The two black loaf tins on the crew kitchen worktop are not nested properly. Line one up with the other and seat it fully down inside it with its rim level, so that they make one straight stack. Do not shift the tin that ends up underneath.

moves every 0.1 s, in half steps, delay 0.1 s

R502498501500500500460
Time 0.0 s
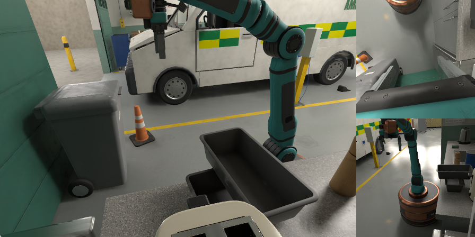C529 R483529421500600500521500402110

R509498489500504500460
R518500474500512500462
R536502445500524500500
R552504417500538500500
R565506397500546500500
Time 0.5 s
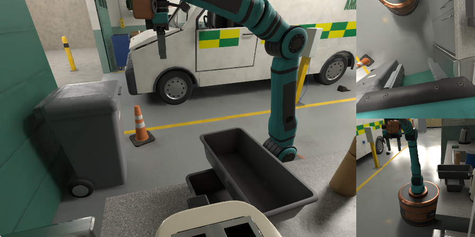C529 R487529415500600500512500401064

R570508388500550500500
R570512388499552502500
R570512388499552502500
R567516389497552501500
R567518389498552499500
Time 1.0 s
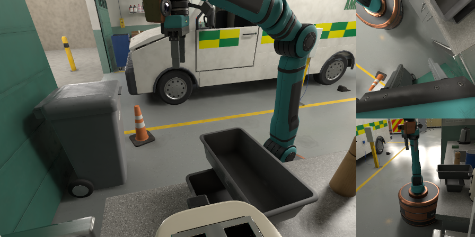C529 R501532391500600501473501404064

R567522389498552499500
R569522390498552499500
R569526390498550499500
R568528391498552499500
R567532393500552500500
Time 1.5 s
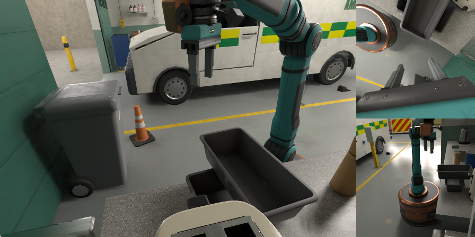C529 R516537366500600500439500421064

R566536395500552500500
R566542395500550500500
R565548397498550499500
R561550403498548499500
R553550415498546499500
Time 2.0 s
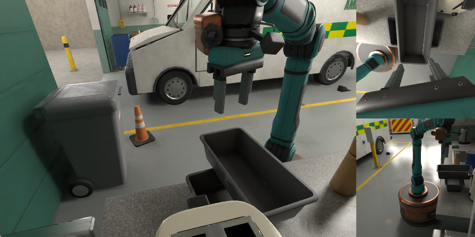C529 R530547342500600501413500450064

R542542434498538499500
R531530453497526501500
R518518474497516501500
R510508487
R505502496500504500500
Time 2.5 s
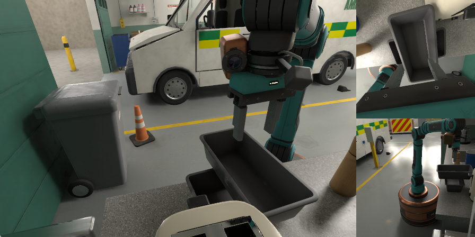C529 R537555329500600500404500472064

hold
hold
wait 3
R501494505
R503494507
hold
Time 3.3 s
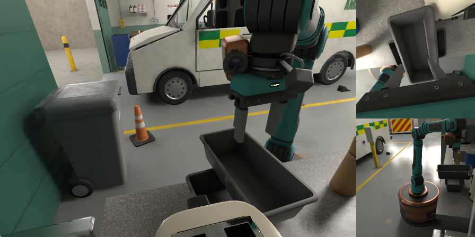C529 R537555329500600500404500473064

R502496504
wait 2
R497510501
R492528498
R489554496
R489572496
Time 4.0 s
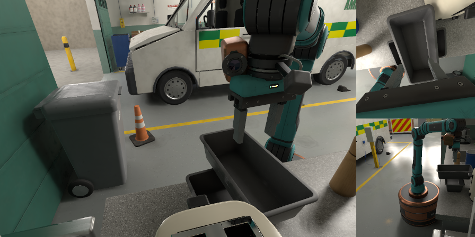C529 R537557329500600500404500472064

R494578499
R496570502
R501560503
R501552503
R502542501
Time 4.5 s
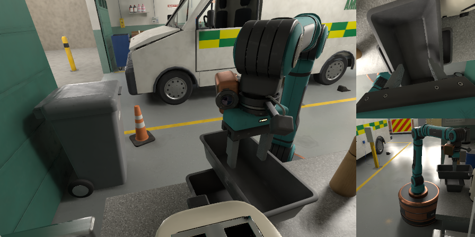C529 R535573328500600500404500472064

R502532504
R502520504
R502512504
hold
hold
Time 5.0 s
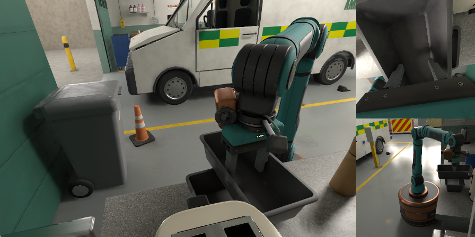C529 R535580328500600500404500472064

hold
R501496503500500500540
R501496503500500500540
R502496501500500500534
R502494501
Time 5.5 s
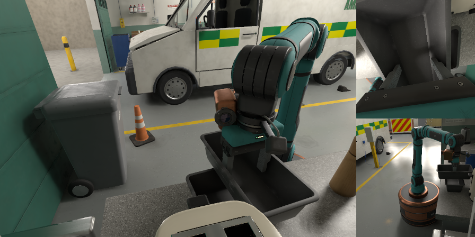C529 R535580328500600500404500472080

R502488501
R502480504500498500500
R501478505500490500500
R503482507498478499500
R503488507500462500500
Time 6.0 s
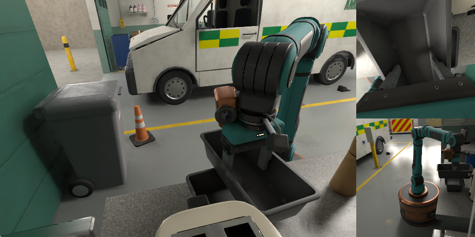C529 R535579328500600500404500471081

R505492508500446500500
R504494509500432500500
R504494509500424500500
R503494507500420500500
R502494504500418500500
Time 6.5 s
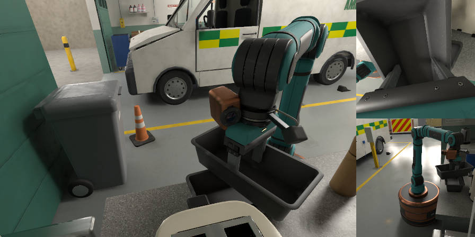C529 R535578329500600500424500435081

R502496501498418499500
R501496503498418499500
R502496501498418499500
R500494500499418502500
R501494498499424502500
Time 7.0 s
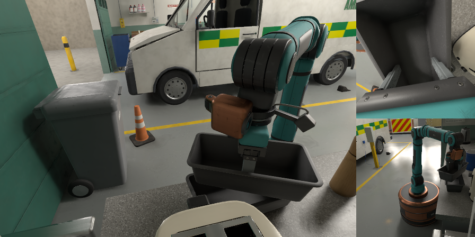C529 R535578330501600500478500402081

R499494497500434500500
R501494498500450500500
R499496497500466500500
R500494500500482500500
R502494501500492500500
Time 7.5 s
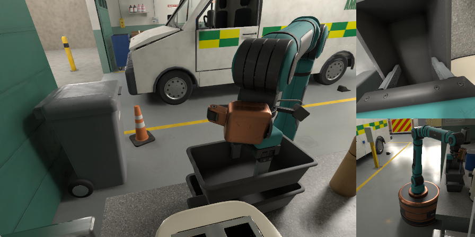C529 R535578328500600500525500403081

hold
hold
hold
hold
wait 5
R499508502
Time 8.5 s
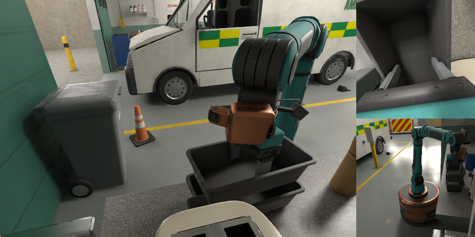C529 R535578328500600501528500404081

R497520501498502499500
R498536499
R500544500500504500500
R502546501
R501542503
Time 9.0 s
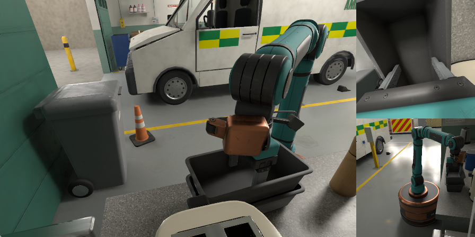C529 R535585328500600500527500404081

R501532503
R501524503
R502514501
R502510501
hold
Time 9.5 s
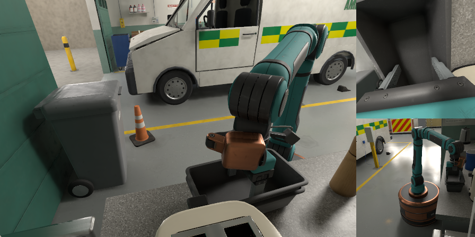C529 R534592328500600500526500404081

R501502503
R502500504500500500500
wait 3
R501500503
R501500503500500500490
R501500503500500500490
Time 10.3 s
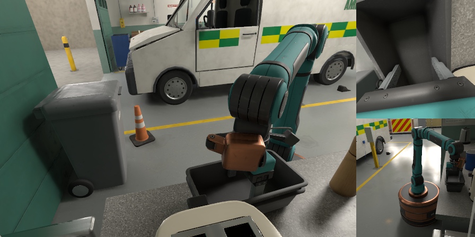C529 R535593328500600500526500404081

R501500503500500500490
R502498501500500500495
hold
hold
R502486504
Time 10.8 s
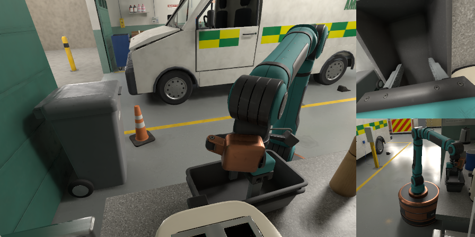C529 R534593328500600500526500404066

R502466504
R502438504
R501410503
R501390503
R501380503
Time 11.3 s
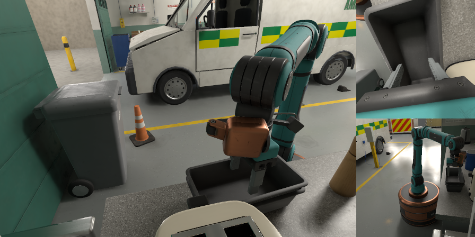C529 R534582328500600500526500404066

R502386501
R502400501
R502422501
R501446503
R501468503
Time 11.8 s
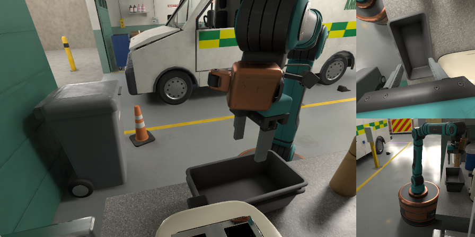C529 R534561328500600500526500404066

hold
hold
hold
hold
hold
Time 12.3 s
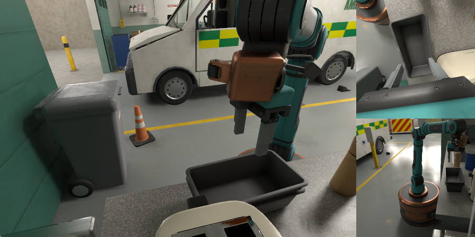C529 R534558328500600500526500404066

hold
hold
hold
hold
hold
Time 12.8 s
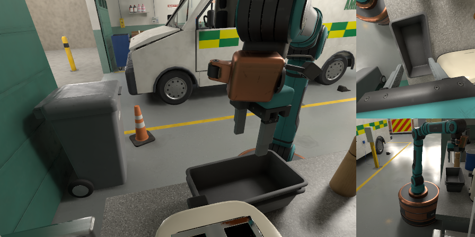C529 R534558328500600500526500404066

done
